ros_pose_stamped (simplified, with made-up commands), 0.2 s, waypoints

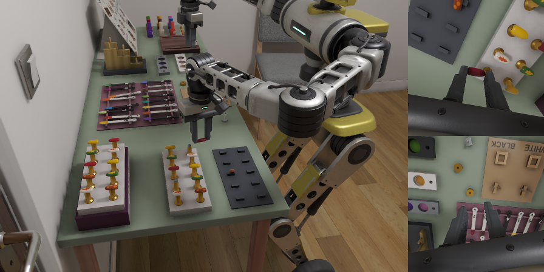R 360 -350 182, 0 0 -100, -26 97 0, 27. L 436 124 85, -1 0 -100, 98 18 -1, 28. Base. Camera 627 886 636, -21 -79 -57, -97 25 1
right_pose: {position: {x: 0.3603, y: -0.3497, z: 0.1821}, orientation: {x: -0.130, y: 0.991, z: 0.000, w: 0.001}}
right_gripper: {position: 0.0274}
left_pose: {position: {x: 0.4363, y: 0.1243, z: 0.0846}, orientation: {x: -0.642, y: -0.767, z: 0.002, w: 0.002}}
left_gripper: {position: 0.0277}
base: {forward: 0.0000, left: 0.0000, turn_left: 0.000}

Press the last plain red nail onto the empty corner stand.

right_pose: {position: {x: 0.3601, y: -0.3500, z: 0.1815}, orientation: {x: -0.130, y: 0.991, z: -0.001, w: 0.004}}
left_pose: {position: {x: 0.4656, y: 0.1087, z: 0.0722}, orientation: {x: -0.726, y: -0.688, z: 0.000, w: 0.001}}
left_gripper: {position: 0.0007}
base: {forward: 0.0002, left: -0.0001, turn_left: 0.000}
